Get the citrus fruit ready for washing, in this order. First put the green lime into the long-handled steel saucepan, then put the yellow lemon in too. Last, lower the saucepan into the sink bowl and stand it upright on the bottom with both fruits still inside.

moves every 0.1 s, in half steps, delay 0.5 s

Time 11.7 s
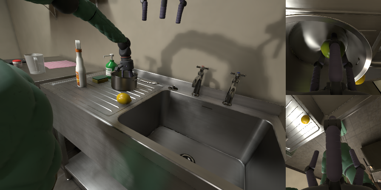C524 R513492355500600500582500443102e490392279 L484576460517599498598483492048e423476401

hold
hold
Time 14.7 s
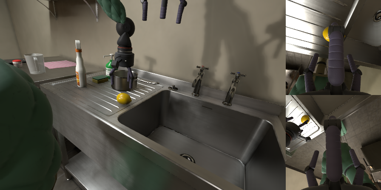C524 R513492355500600500582500443102e490392280 L483557401500600500598500520094e426431383

L498562499
L497578501
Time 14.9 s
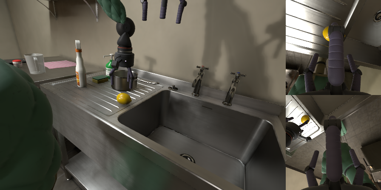C524 R513492355500600500582500443102e490392280 L483557401499600500598500521094e426431383

L497586501
L496582499
L498566499
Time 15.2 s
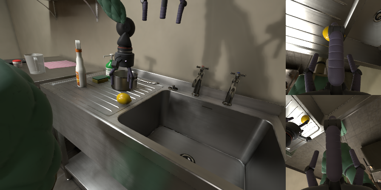C524 R513492355500600500582500443102e490392280 L483557401500600500598500521094e427432383

L498548499
L498528499
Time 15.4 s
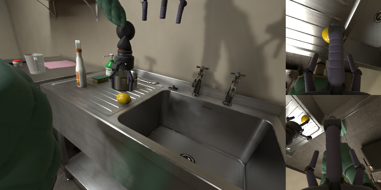C524 R513492355500600500582500443102e490392280 L483562401499600500598501521094e428435383

hold
hold
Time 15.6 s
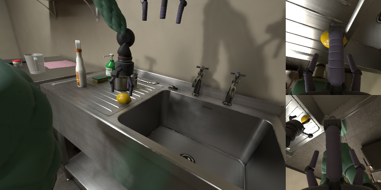C524 R513492355500600500582500443102e490392280 L483569401499600500598501521094e430440385

L496498499500500500462
hold
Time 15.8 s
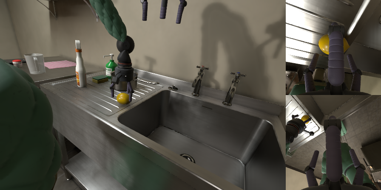C524 R513492355500600500582500443102e490392280 L483575401499600500598501521094e431445386

hold
hold
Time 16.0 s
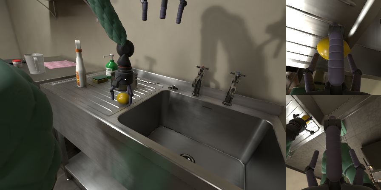C524 R513492355500600500582500443102e490392279 L483578402499600500598501521094e432447386

hold
hold
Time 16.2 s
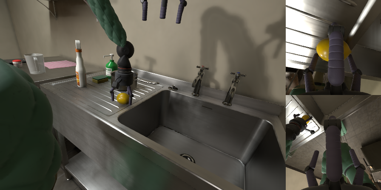C524 R513492355500600500582500443102e490392279 L483579401499600500598501521094e432448386

hold
hold
hold
